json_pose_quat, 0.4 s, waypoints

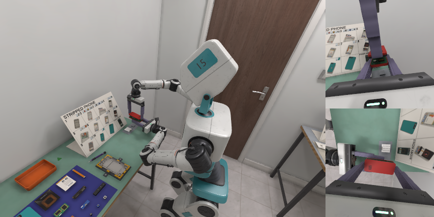R 566 -178 130, 0 0 -100, 98 -22 0, 113. L 568 -179 85, 98 -22 -1, -22 -98 0, 47. Base. Camera 89 710 807, 24 -82 -51, -94 -33 9
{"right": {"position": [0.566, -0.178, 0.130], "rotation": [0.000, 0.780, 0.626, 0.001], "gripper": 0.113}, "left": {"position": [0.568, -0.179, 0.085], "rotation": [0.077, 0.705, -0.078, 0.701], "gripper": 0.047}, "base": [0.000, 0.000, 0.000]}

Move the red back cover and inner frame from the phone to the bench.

{"right": {"position": [0.507, -0.046, 0.131], "gripper": 0.103}, "left": {"position": [0.569, -0.179, 0.085], "rotation": [0.077, 0.705, -0.077, 0.701], "gripper": 0.037}}
